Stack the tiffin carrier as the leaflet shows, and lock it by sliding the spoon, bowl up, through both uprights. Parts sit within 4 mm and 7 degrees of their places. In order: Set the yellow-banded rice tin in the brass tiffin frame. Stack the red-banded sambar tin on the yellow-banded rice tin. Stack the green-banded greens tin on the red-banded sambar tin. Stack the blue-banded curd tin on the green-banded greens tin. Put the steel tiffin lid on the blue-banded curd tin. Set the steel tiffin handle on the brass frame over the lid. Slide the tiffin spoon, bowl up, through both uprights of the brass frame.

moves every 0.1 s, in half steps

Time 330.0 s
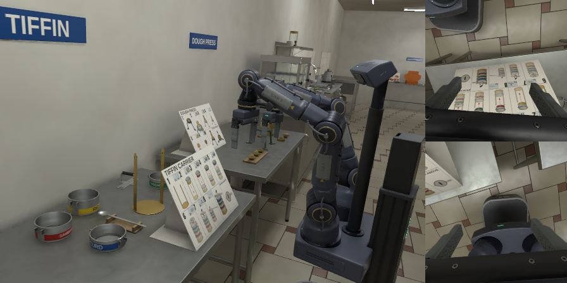C515 R569599623500600500559500580110e642561644 L531585548500600500440500420110e599560526

R504498500 L504498500
R504496500 L504496500
R502488500e500490500 L504488500e500490500
R502478500e500478500 L504478502e500478500
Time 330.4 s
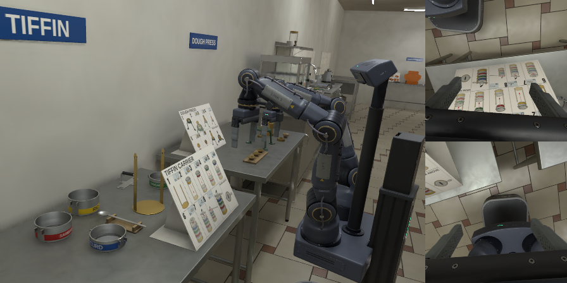C515 R569597623500600500559500580110e642561643 L531584547500600500440500420110e599559526

R504468500e502466502 L502468500e502468500
R504460500e500460500 L502458500e500460500
R502452502e500458500 L504450500e498458500
R502444502e496458498 L504444502e496458502
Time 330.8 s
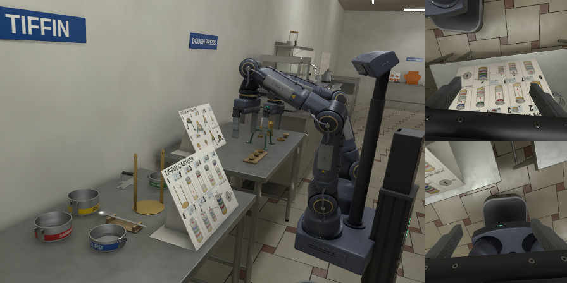C515 R569588623500600500559500580110e642553643 L532575547500600500440500420110e599551526

R502448500e498458498 L502446502e498456502
R504452500e500454500 L502452500e498454500
R504454500e502456500 L504452500e502456498
R504452502e500456500 L504452502e502456500
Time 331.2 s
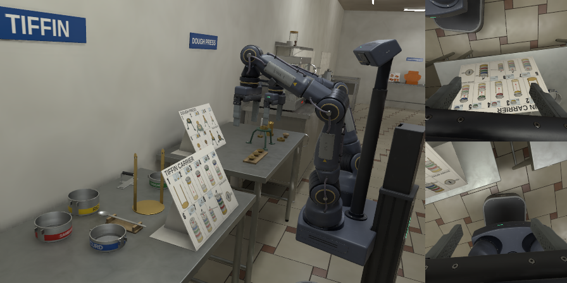C515 R569577623500600500559500580110e641543643 L531564547500600500440500420110e598541526

R504454502e500456500 L504452502e500456500
R504454500e500456500 L502454500e500456498
R502454500e500456500 L502454500e500456498
R502454500e500456500 L504454500e500456500
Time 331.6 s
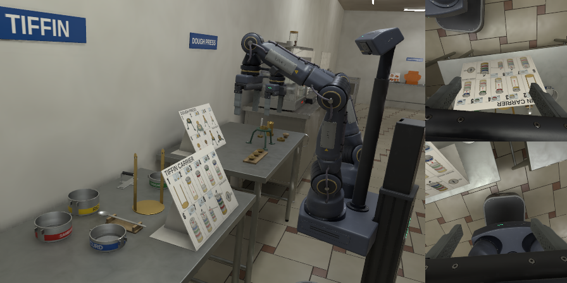C515 R569568623500600500559500580110e641533643 L531554547500600500440500420110e598531526

R504454502e500454500 L504452502e500454500
R504452502e500456500 L504452500e502456500
R504452500e500454500 L504452500e500456500
R504454500e500456498 L504452500e500456498
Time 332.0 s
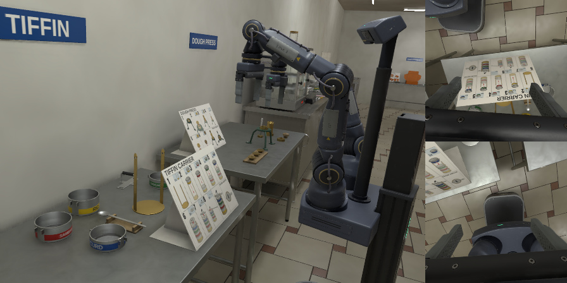C515 R569558623500600500559500580110e641524643 L531545547500600500440500420110e599522526

R504452500e500454500 L504452502e500456498
R502454500e500456500 L504454500e500456500
R502454502e500456500 L502452502e500456500
R504454502e500454500 L502452500e500456500
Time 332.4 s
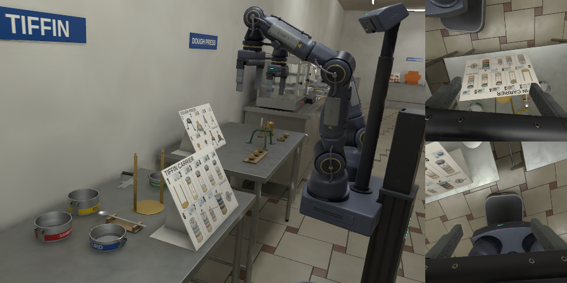C515 R569548624500600500559500580110e641514643 L531535548500600500440500420110e598512526

R504458500e502456500 L504458500e500458498
R504462500e502456502 L504462500e504458498
R504472500e504462502 L504470502e506462500
R504484502e502476502 L504482502e504476500
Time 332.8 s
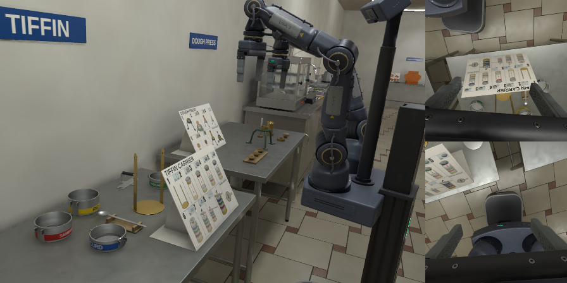C515 R569541623500600500559500580110e642504643 L531528548500600500440500420110e599503526

R504494500
L504496500
hold
hold
hold
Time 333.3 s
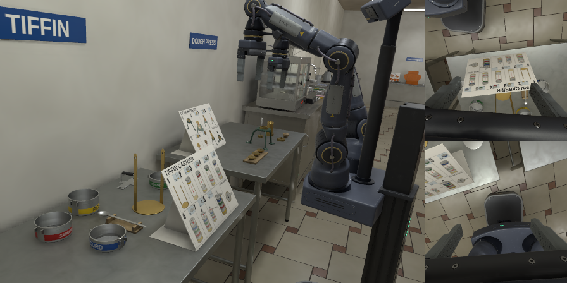C515 R569541623500600500559500580110e642504644 L531528548500600500440500420110e599502526

B501501499
B503507497
B508516493
B514526488
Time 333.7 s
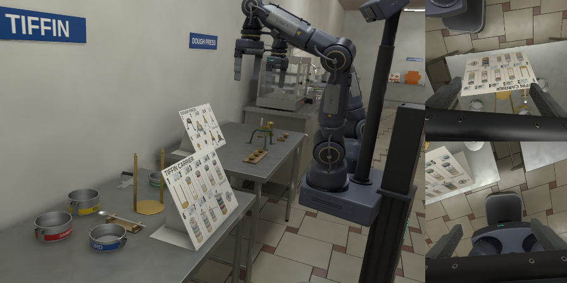C515 R566541623500600500561500580110e639504642 L527527547500600500439500421110e595502525

B519536484
B523544480
B527551476
B529555474
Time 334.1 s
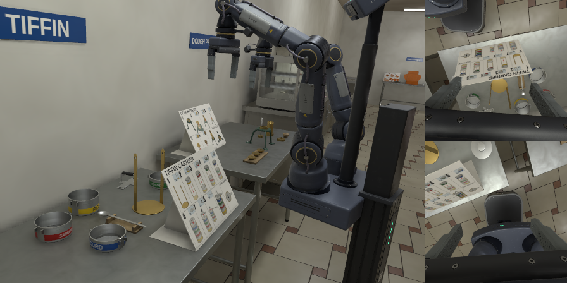C515 R548541619500600500565500576110e624504634 L504528546500600500434500425110e574502520

B530558474
B531559473
B531559473
B531557473
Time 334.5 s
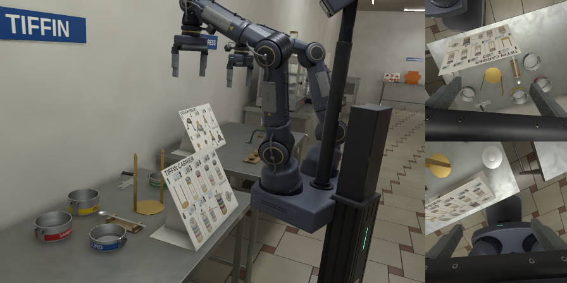C515 R526541615500600500571500570110e603504625 L476528546500600500428500430110e543502515

B528553475
B524546479
B520539483
B515529487
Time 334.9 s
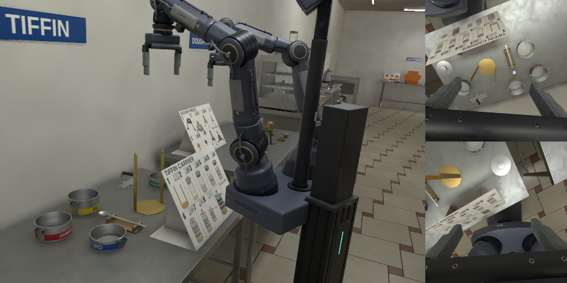C515 R508541614500600500575500566110e586503618 L455528548500600500424500435110e519502512

B511520490
B505510495
hold
hold
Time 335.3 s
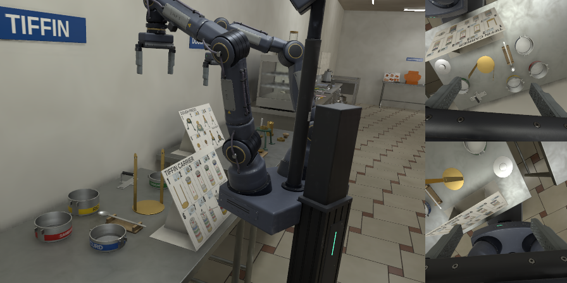C515 R505541614500600500576500565110e581503617 L451527549500600500423500436110e512502512

hold
hold
hold
hold
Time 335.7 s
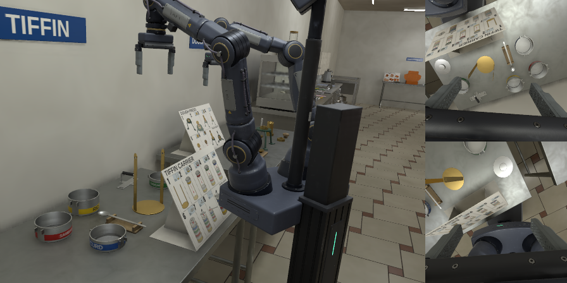C515 R505541614500600500576500565110e580504617 L451528549500600500424500436110e512502512

hold
L494516502500504500460
L480538504500508500460
L466562506500516500460
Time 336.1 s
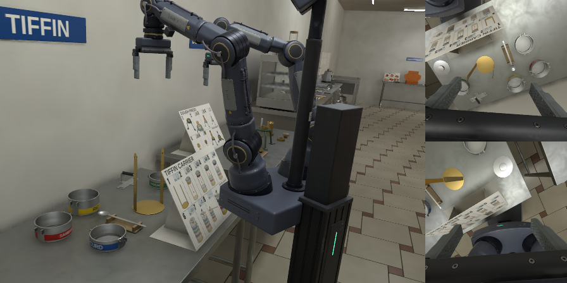C515 R505541614500600500576500565110e580504617 L448533549500600500421500439110e511502512

L457578509500524500500
L451588511501532502460
L449594512501536502460
L452596513501534502460
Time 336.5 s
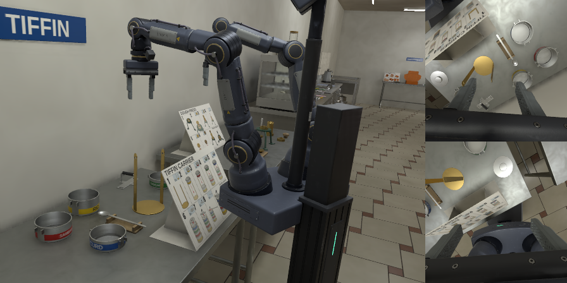C515 R505541614500600500576500565110e580504617 L437553551501600500409500459056e506503515

L452594515501528502473
L451594517501524502500
L451594517500522500500
L453596519500518500500
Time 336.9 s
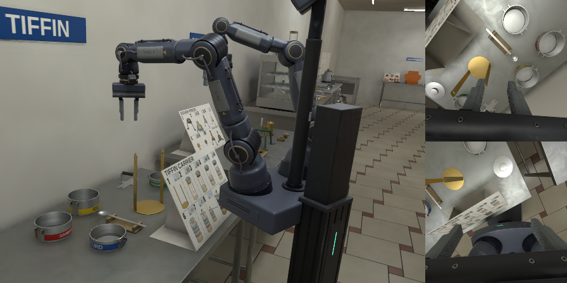C515 R505541614500600500576500565110e581504617 L426574555501600500403501476036e496505519

L453598519501516502500
L453594519501516502500
L452594519501516502500
L452592521501514502500
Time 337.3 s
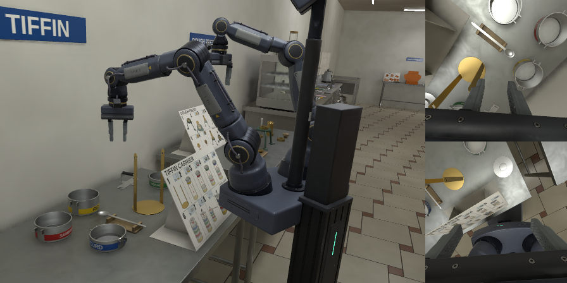C515 R505541614500600500576500565110e581504617 L415595559501600500401501487036e483512525

L454594521501516502500
L454598521501516502500
L454594521501516502500
L452594521501520502500
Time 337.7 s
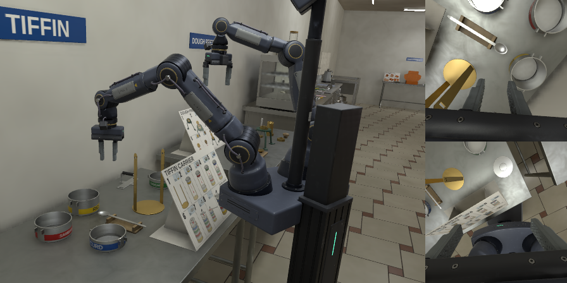C515 R505541614500600500576500565110e581504617 L404616564501600500400501500036e469523530

L452594521501522502500
L454594521501522502500e441578520
L457594517501520502500
L465594515501520502500
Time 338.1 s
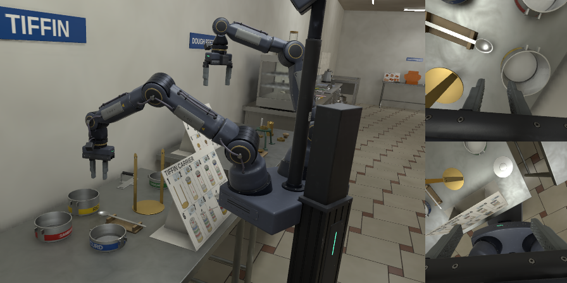C515 R505541614500600500576500565110e581504617 L394637568501600500401501516036e457539535

L474586512501518502500
L485564507501510502500
L496544501
L502520499
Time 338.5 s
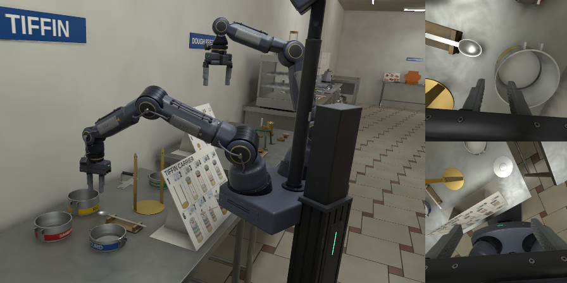C515 R505541614500600500576500565110e581503617 L391650569500600500402500522036e451550538

hold
L503498501
hold
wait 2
L504496499500502500500
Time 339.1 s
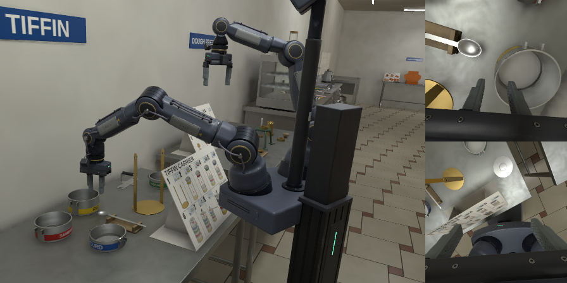C515 R505541614500600500576500565110e581504617 L391650569500600500402500522036e451551538

L504494499
hold
hold
hold
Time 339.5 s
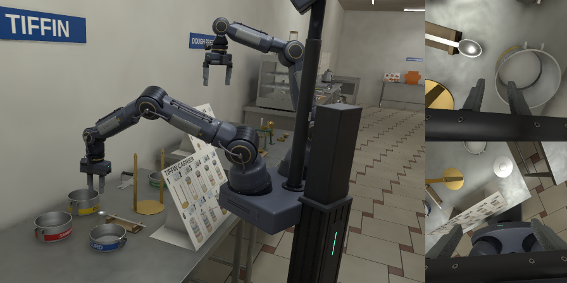C515 R505541614500600500576500565110e581504617 L392650569500600500403500523036e451550538

L504512501
L504528501
L504538499500498500500
L502540499
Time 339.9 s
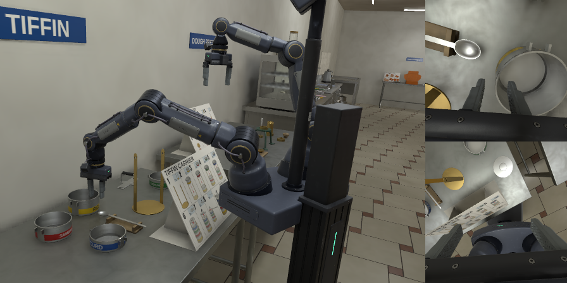C515 R505541614500600500576500565110e581504617 L392656569500600500402500522036e450554539

L502534499
L502524499
L504514499
hold
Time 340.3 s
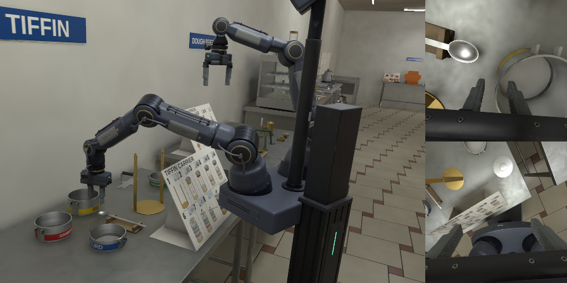C515 R505541614500600500576500565110e581504617 L392662569500600500402500522036e449558539

hold
hold
L503496501500500500464
hold
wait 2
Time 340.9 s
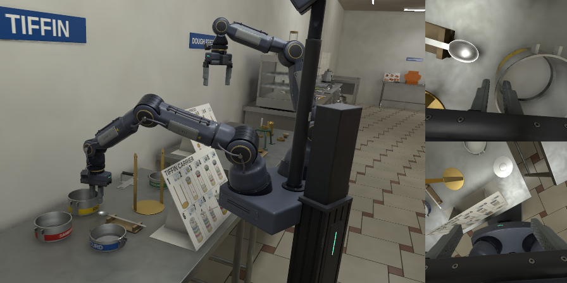C515 R505541614500600500576500565110e581504617 L392661569500600500402500522013e449558539

hold
hold
L502488499
L502468499
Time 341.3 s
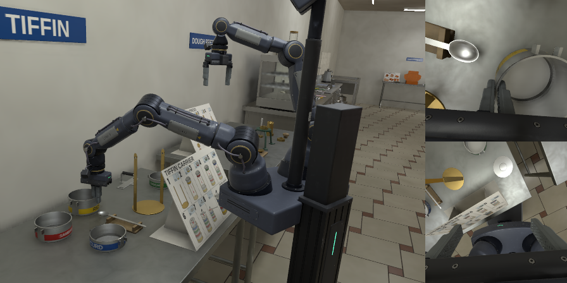C515 R505541614500600500576500565110e581504617 L392661569501600500402500522004e449557539

L507440502499502503500
L514414504499504503500
L525402507500506500500
L536398510500508500500
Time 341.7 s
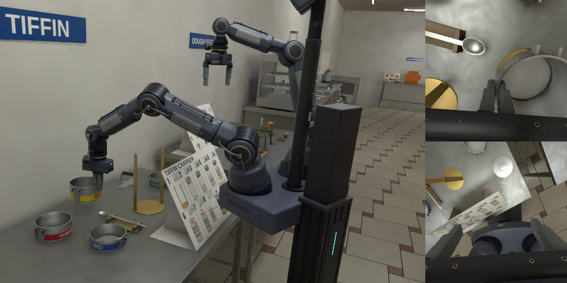C515 R505541614500600500576500565110e581503617 L394645570500600500403500525004e453546538

L543398512500510500500
L548398514500510500500
L548400514500510500500
L551402516500512500500
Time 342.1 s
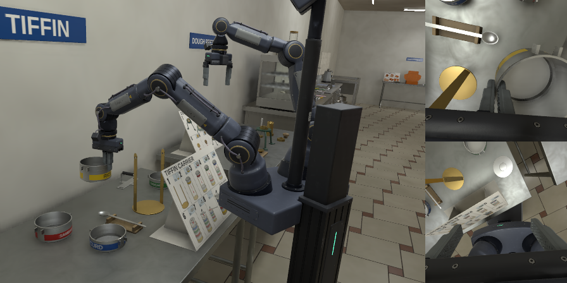C515 R505541614500600500576500565110e581504617 L404624573500600500405500532004e463530535

L553400515500514500500
L555404514500518500500
L559404515500526500500
L563408514500536500500
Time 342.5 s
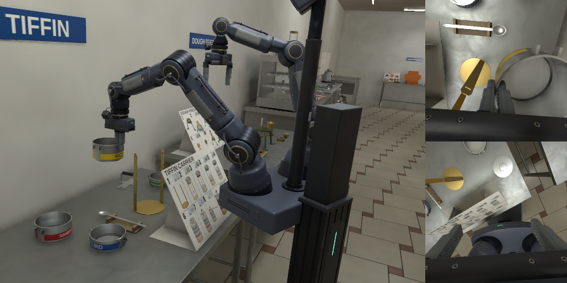C515 R505541614500600500576500565110e581504617 L415604576500600500410500545004e474518531

L571414512500544500500
L580428507500552500500
L592444501500548500500
L603464495500530500500
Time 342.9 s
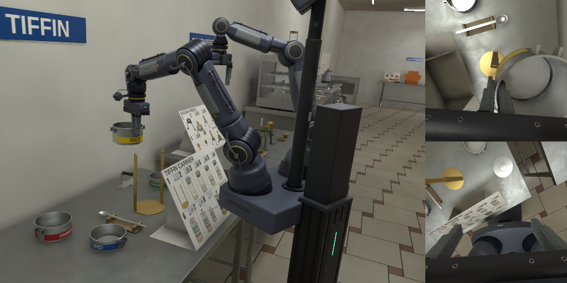C515 R505541614500600500576500565110e581504617 L431589577500600499431500572004e486510525

L602490491500514500500
L591518489
L565534492
L532536496
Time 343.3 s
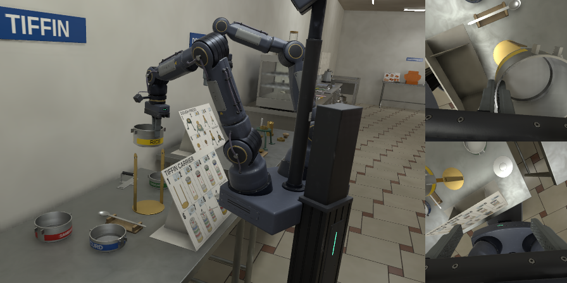C515 R505541614500600500576500565110e580504617 L450591576499600499436500576004e497505520

L508526500
hold
L504500499
hold
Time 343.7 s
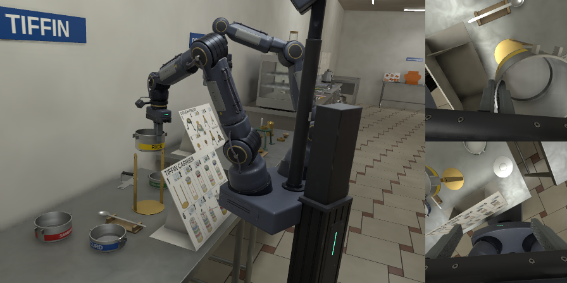C515 R505541614500600500576500565110e580504617 L451595575500600499436501576004e496505520

hold
L501510502502500499500
L501524502504498499500
L503538501
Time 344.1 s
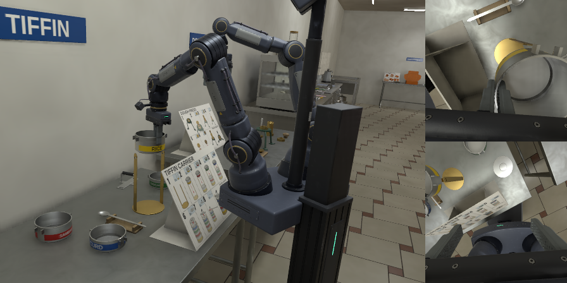C515 R505541614500600500576500565110e581504617 L450598576501600500435500576004e495506521

L504546501
L504550499
L502550499
L502552499
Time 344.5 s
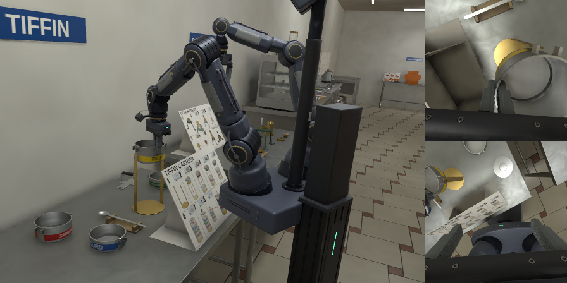C515 R505541614500600500576500565110e581504617 L450609576501600501435500576004e490508523

L502554499
L502562499e462522512
L504572499
L504582501
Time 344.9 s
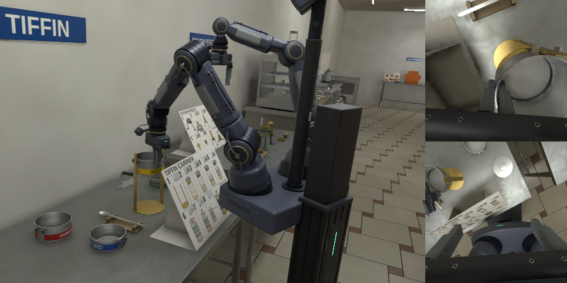C515 R505541614500600500576500565110e581504617 L450623576501600501435500576004e482512526

L503586501
L503588501
L504590499
L502586499
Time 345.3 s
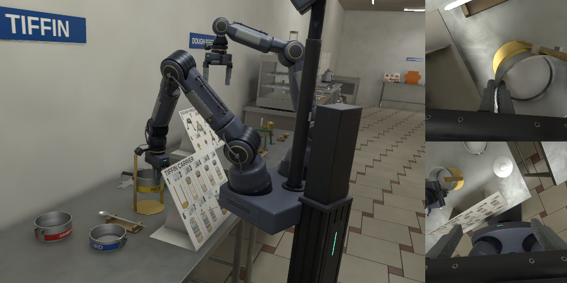C515 R505541614500600500576500565110e581504617 L450643576501600501435500576004e471521534

L502580499
L502562499
L504544499
L502530499
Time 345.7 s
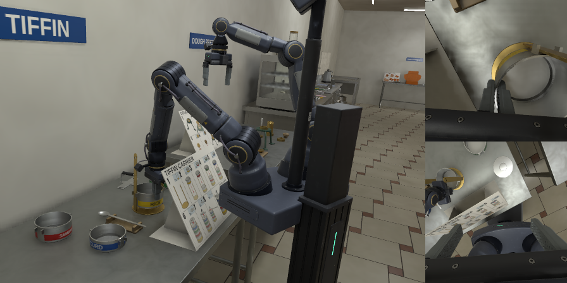C515 R505541614500600500576500565110e581504617 L451657576501600501435500576004e464530541

L503520501
hold
L502500499
L502498499
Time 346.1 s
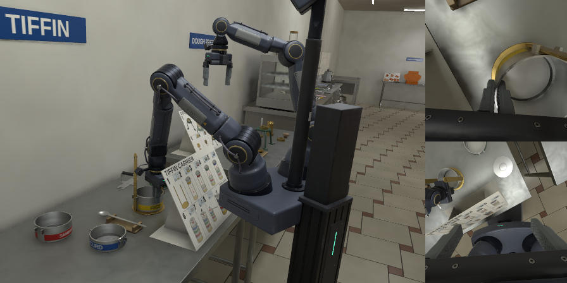C515 R505541614500600500576500565110e581504617 L451660576500600501435500576004e462531542

hold
L502498499500500500531
hold
hold
hold
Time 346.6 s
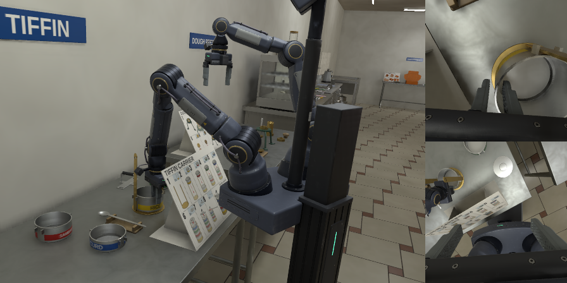C515 R505541614500600500576500565110e581504617 L450660576501600501435500576027e462532542

hold
hold
L503496501
L503480501
L502460499
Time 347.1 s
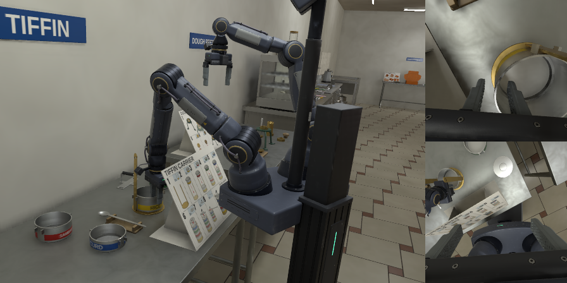C515 R505541614500600500576500565110e581504617 L450659576501600501435500576035e463531542

L501444497
L505438494
L505444469
L504456440
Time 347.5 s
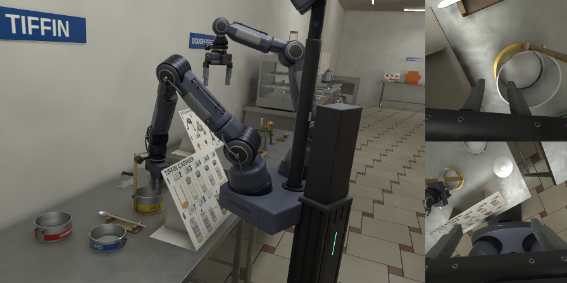C515 R505541614500600500576500565110e581504617 L451647573500600501435500576035e469523534

L493478416500494500500
L477494407500488500500
L451498410500480500500
L430494423500472500500
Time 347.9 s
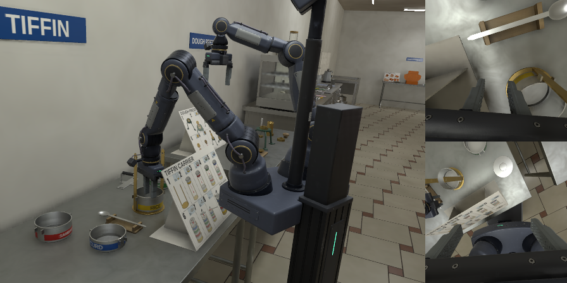C515 R505541614500600500576500565110e580504617 L445644555500600501429499570035e473520523

L419490435498470501500
L413490441498468501500
L410490446498470501500
L408492447500472500500
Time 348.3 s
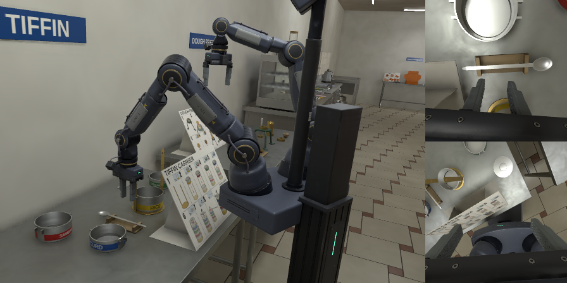C515 R505541614500600500576500565110e581504617 L426643542501600500415500552035e470524518

L409494449500478500500
L409496451498482501500
L407498449499486503500
L407502449499490503500
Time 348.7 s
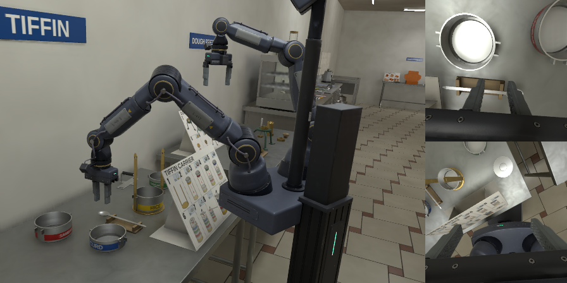C515 R505541614500600500576500565110e581504617 L406642531501600500408501539035e464532515

L407506451501494502500
L410512455500496500500
L417526457500496500500
L432538464499496503500
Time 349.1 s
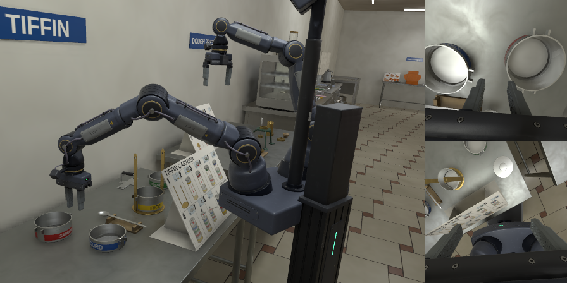C515 R505541614500600500576500565110e581504617 L387646521501600500407501536035e454548514

L462540480
L490532495
L502518499
hold
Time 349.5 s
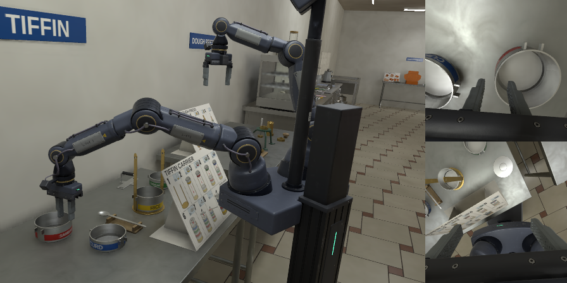C515 R505541614500600500576500565110e581504617 L382653518501600500406500535035e451557514

L502498499
R502500499
L502500499
L503512501500498500500
L503524501
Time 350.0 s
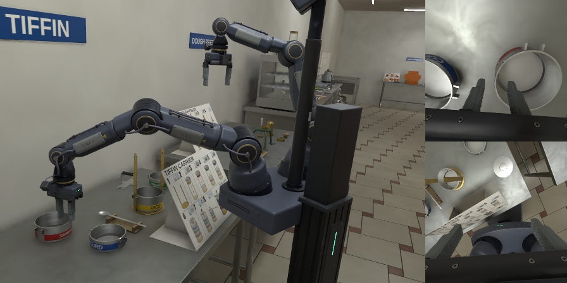C515 R505541614500600500576500565110e581504617 L382654518500600500406500534035e451558514

L503534501
L504538501
L504532499
L502524499
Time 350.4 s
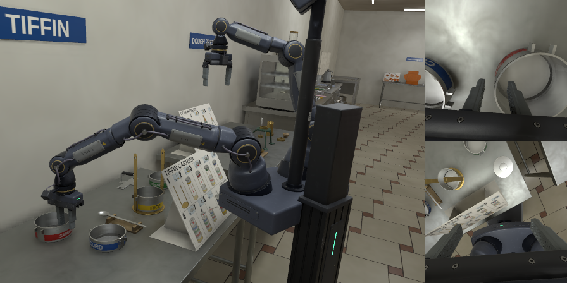C515 R505541614500600500576500565110e581504617 L382662519501600500406501534035e449563515

L502512499
hold
hold
L504498499500500500464
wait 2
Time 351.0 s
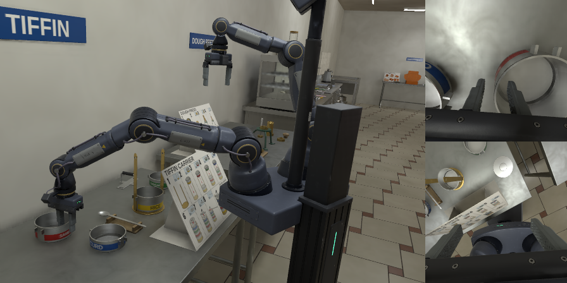C515 R505541614500600500576500565110e581504617 L382664518500600500406501534035e449564515

hold
hold
hold
hold
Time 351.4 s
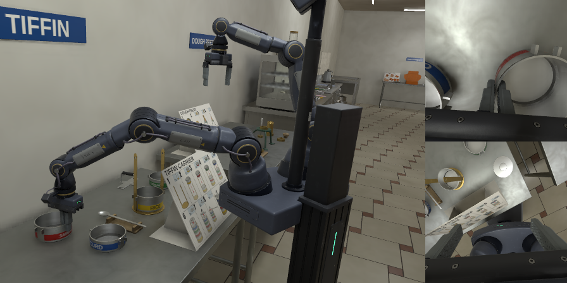C515 R505541614500600500576500565110e581504617 L382664518500600500406500534005e449564515

hold
L502494499
L502476499
L503452503
L512424513501502502500
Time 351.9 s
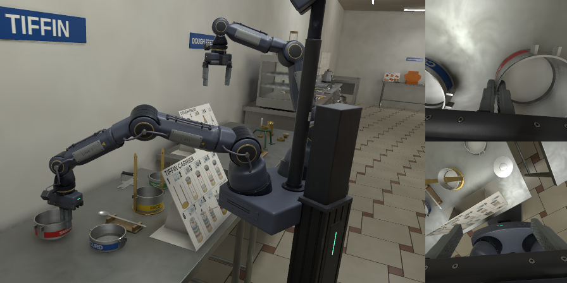C515 R505541614500600500576500565110e581504617 L382660518501600500406501534004e450561515

L524408522501504502500
L538402536501506502500
L550408547500506500500
L556408554500506500500
